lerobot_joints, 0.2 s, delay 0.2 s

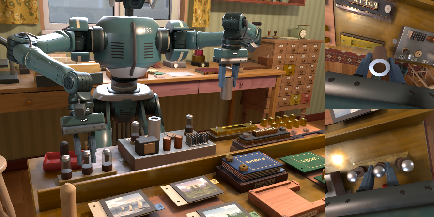R joints 89 36 -102 75 -99 61 -148, 623 -218 760, 34 6 -94, 18 -98 0, 25. L joints 100 56 -85 101 98 -101 57, 454 272 919, 0 0 -100, 17 -99 0, 39. Torso joints 253. Camera 1402 -241 1142, -92 27 -29, 27 96 4
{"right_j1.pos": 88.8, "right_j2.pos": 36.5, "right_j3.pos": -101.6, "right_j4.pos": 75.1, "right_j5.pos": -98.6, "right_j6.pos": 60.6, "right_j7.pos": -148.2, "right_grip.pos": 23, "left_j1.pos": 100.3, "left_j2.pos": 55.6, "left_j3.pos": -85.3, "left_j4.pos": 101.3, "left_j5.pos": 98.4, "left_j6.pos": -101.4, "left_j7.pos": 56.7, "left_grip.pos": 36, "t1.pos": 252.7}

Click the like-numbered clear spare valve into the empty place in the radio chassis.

{"right_j1.pos": 97.0, "right_j2.pos": 37.0, "right_j3.pos": -100.4, "right_j4.pos": 78.5, "right_j5.pos": -94.1, "right_j6.pos": 68.1, "right_j7.pos": -147.3, "right_grip.pos": 15, "left_j1.pos": 100.3, "left_j2.pos": 55.6, "left_j3.pos": -85.4, "left_j4.pos": 101.3, "left_j5.pos": 98.4, "left_j6.pos": -101.3, "left_j7.pos": 56.7, "left_grip.pos": 28, "t1.pos": 253.4}
